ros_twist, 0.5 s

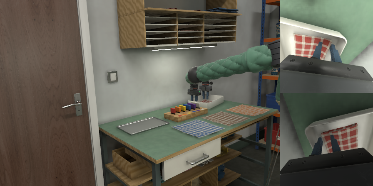R 998 -303 836, 0 1 -100, -97 -22 0, 27. L 951 -93 837, 0 0 -100, 97 23 0, 28. Base. Camera -427 1423 1346, 81 -55 -19, -57 -82 -6

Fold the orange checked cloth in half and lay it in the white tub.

right_twist: {linear: {x: -0.001, y: 0.000, z: 0.073}, angular: {x: 0.00, y: 0.00, z: 0.00}}
right_gripper: {position: 0.027}
left_twist: {linear: {x: 0.001, y: 0.000, z: 0.074}, angular: {x: 0.00, y: 0.00, z: 0.00}}
left_gripper: {position: 0.028}
cmd_vel: {linear: {x: 0.000, y: 0.000}, angular: {z: 0.000}}
